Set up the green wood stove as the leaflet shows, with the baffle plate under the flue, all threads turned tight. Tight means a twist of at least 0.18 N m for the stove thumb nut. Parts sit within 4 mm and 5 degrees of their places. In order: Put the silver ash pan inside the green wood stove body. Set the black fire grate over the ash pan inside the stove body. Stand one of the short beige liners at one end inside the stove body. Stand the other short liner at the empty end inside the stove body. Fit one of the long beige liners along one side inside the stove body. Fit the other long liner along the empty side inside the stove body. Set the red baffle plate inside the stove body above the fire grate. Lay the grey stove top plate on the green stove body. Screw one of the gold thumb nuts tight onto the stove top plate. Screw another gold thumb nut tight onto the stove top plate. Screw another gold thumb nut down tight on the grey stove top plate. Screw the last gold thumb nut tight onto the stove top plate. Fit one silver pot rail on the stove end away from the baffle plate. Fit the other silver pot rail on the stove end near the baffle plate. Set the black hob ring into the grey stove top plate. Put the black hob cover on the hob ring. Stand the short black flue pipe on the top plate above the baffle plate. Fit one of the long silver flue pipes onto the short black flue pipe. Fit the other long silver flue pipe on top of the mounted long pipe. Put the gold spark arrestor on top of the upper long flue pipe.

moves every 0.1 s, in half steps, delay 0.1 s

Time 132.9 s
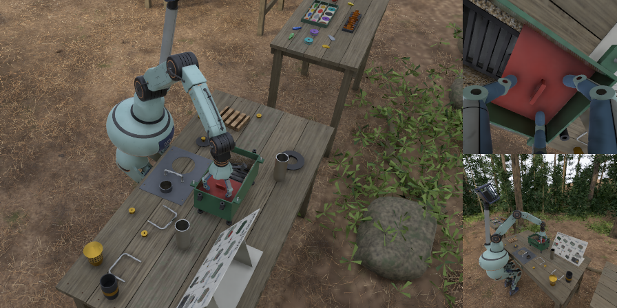C546 R505855549500600502458502409084t500450646i543525646m457525647e465755615

R498480500
R498468500
R500456498
R503442496
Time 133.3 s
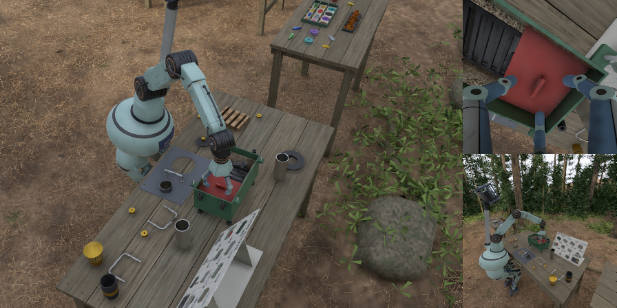C546 R505849548500600502458502409085t500450646i543525646m456525647e464754616

R505436493
R511448484
R519466473
R517484472
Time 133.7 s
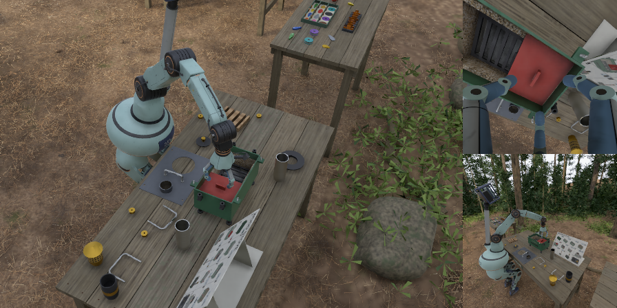C546 R507837546501600502458502409085t500450646i543525646m456525647e463753617

R511494482
R505498493
hold
hold
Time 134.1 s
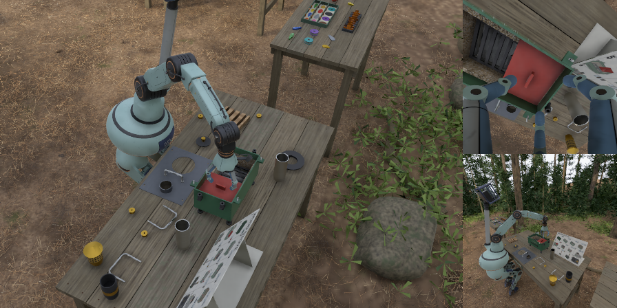C546 R509836543500600502458502409085t500450646i543525646m456525647e465756614

hold
B496498500
B486491500
B472483500
R492498497 B461477500
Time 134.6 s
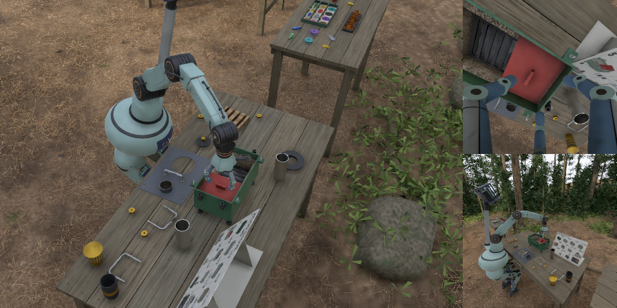C546 R503836542500600502459502409085t500450646i543525646m456525647e458756613

B456475500
B461477500
B470482500
B484490500
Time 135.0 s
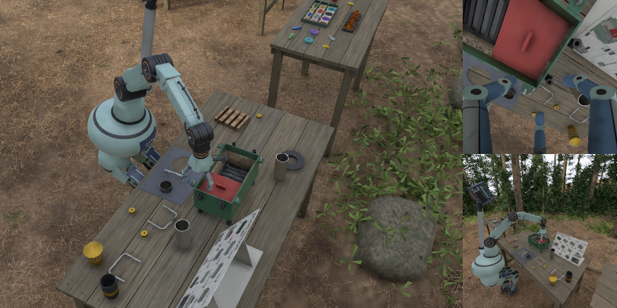C546 R484835540501600502458502409085t500450646i543525646m456525647e442756612

hold
hold
hold
hold
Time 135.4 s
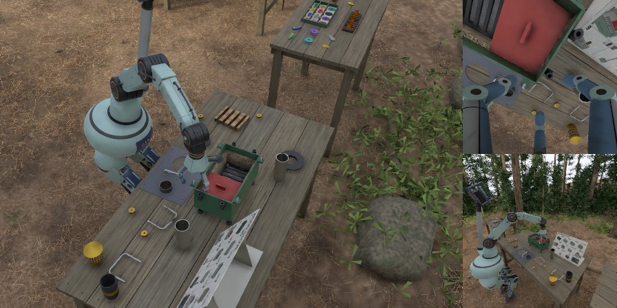C546 R482836540500600502459502409085t500450646i543525646m456525647e437756611

hold
hold
R500500502500498500500
R495502507500486500500
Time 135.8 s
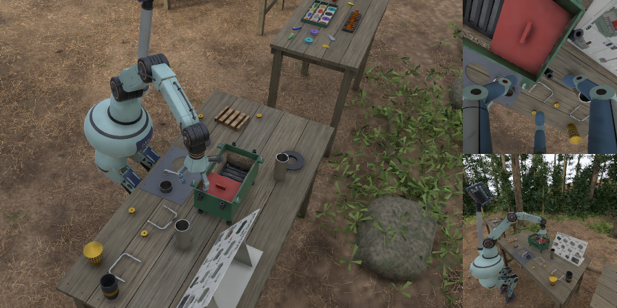C546 R482836540500600502459502409085t500450646i543525646m456525647e438756611

R489506516500470498500
R483508528503452496500
R478510535503440496500
R475510538503434496500
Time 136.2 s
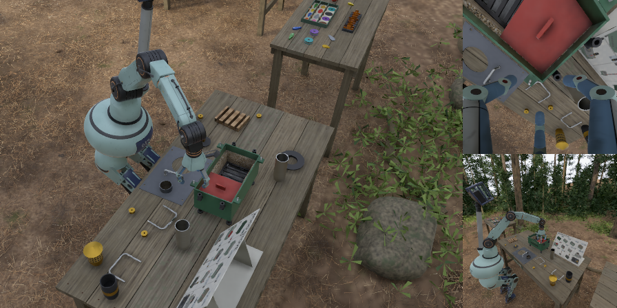C546 R479837545502600503491503400085t500450646i543525646m456525647e435752615

R475512540503432496500
R477512539503432496500
R477510537503432496500
R475510538501432494500
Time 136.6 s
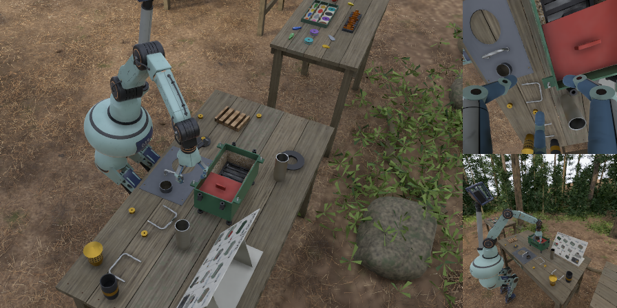C546 R474840553502600506535504406085t500450646i543525646m456525647e433748620

R475512538501432494500
R475512540501432494500
R477510539503434494500
R475512538501432494500
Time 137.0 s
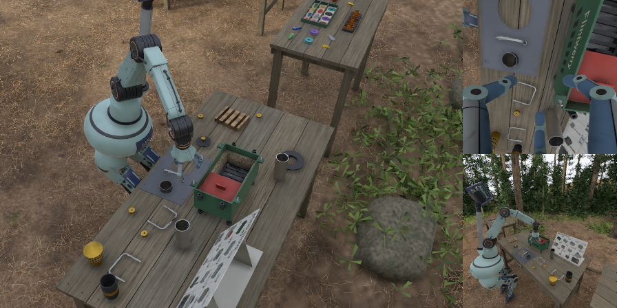C546 R469842561504600508576502436085t500450646i543525646m456525647e429743625

R475512538501432492500
R477512539501432492500
R477514537501434492500
R477514537499432492500
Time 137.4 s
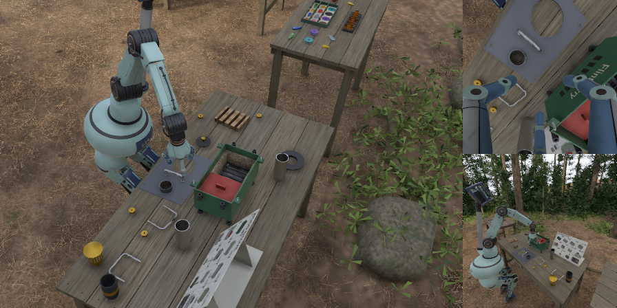C546 R463845570505599511599496487085t500450646i543525646m456525647e426739631

R475516538499430492500
R475518538499432492500
R477520537500432490500
R480522533500432490500
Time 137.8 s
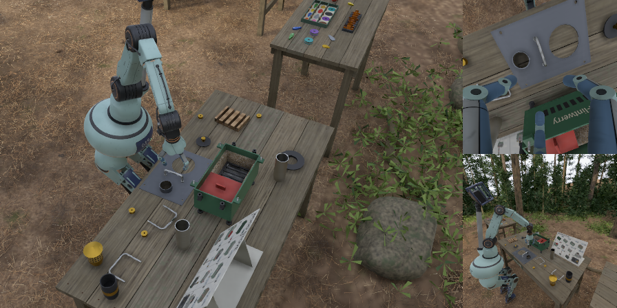C546 R458849578506599512595491531085t500450646i543525646m456525647e424737634

R478524533500432490500
R478528531500432490500
R480532531500432490500
R483542528498442489500
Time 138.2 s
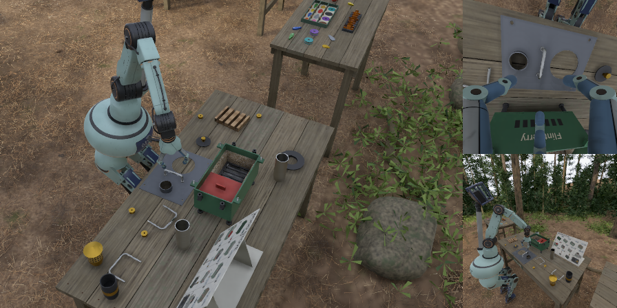C546 R454854585507599515566484573085t500450646i543525646m456525647e423736636

R485552526498452489500
R489556516499472494500
R495550507500490500500
R500536502
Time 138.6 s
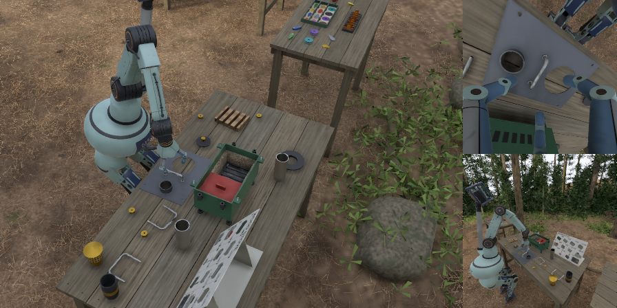C546 R451865589508598516541482589085t500450646i543525646m456525647e424738633

R500520500500500500500
hold
hold
R500500500
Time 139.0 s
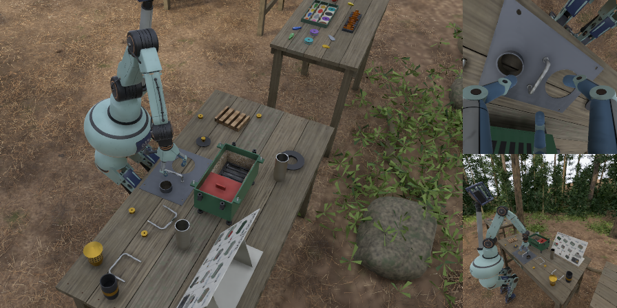C546 R451869589508598517541482589085t500450646i543525646m456525647e426740629

hold
R500504500
R502518500
R504536499
R502552498
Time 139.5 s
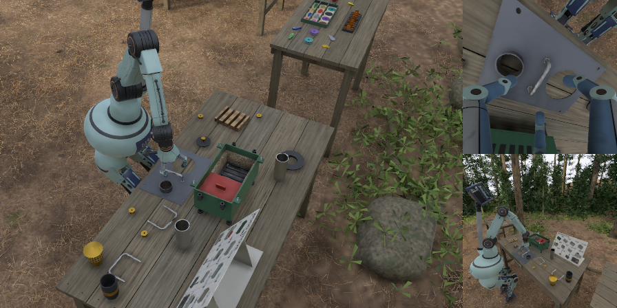C546 R451872589508598517541482589085t500450646i543525646m456525647e427740628

R502560500
R502552500
R500542500
R500528500
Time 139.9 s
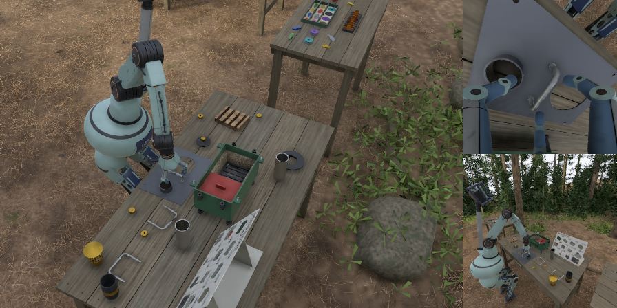C546 R452883589508598517541481589085t500450646i543525646m456525647e431746621

R500516502
R500506500
hold
hold
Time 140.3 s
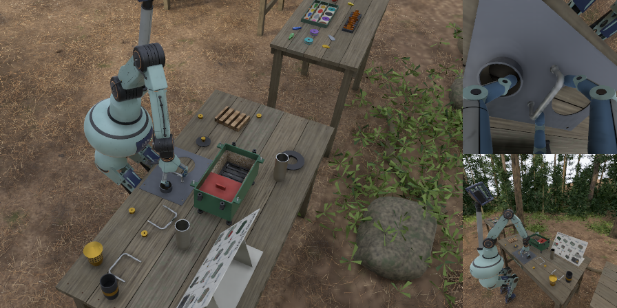C546 R452887589508598517541482589085t500450646i543525646m456525647e433749618

hold
Rt500505500i495497500m504498500
hold
Rt500505500m504498500
Rt500505500i496497500m504497500
Rt500505500i496497500m504497500
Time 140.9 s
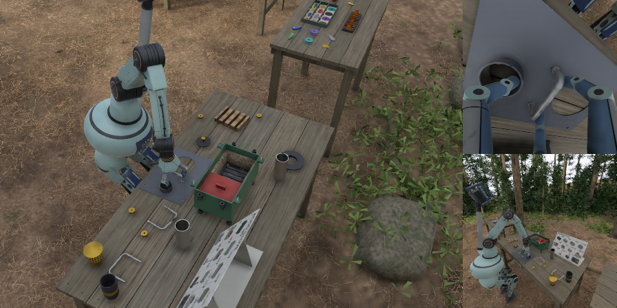C546 R452887589508598517541482589076t500454646i539523646m460523647e433749618

Rt500505500i496497500m504497500
Rt500499500i496498500m505498500
Ri496498500m505498500
Ri496498500m505498500
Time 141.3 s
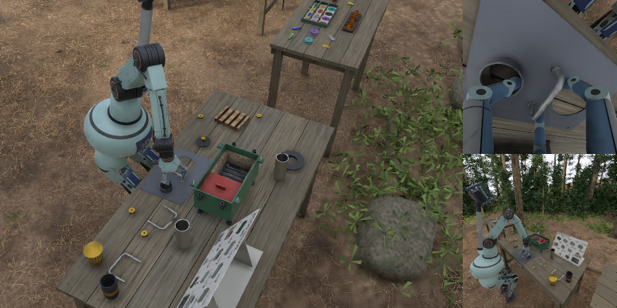C546 R452887589508598517541482589067t500457647i535520646m465520647e433749618

Ri496498500m505497500
Ri496498500m505497500
Ri496497500m505497500
Ri496497500m505497500
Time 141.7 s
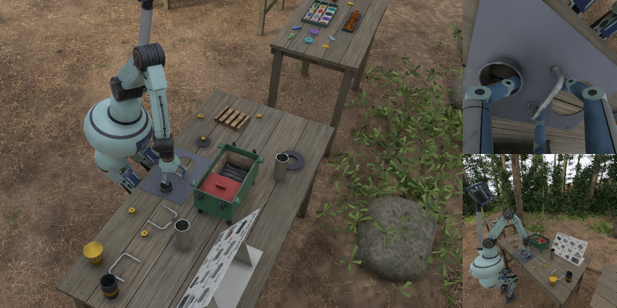C546 R452887589508598517541482589062t500455646i531519646m469518647e433749618

Ri496497500m505497499
Ri496497500m505496499
Ri496497500m505496499
Ri496497500
Ri496497500m504496500
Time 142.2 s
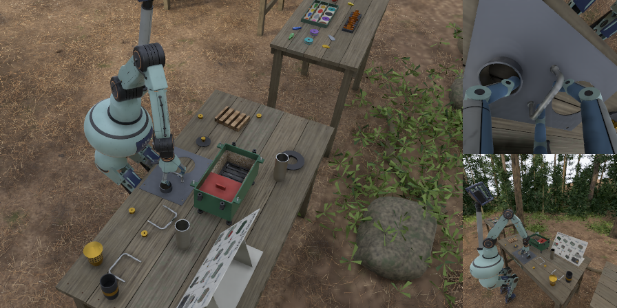C546 R452887589508598517541482589055t500455646i527517647m474516647e433749618

Ri495496500m504496500
Rm505496499
Ri495496499m505495499
Ri494495499m506495499
hold
Ri495495499m506495499
Ri494495499m506495499
Rm506494499
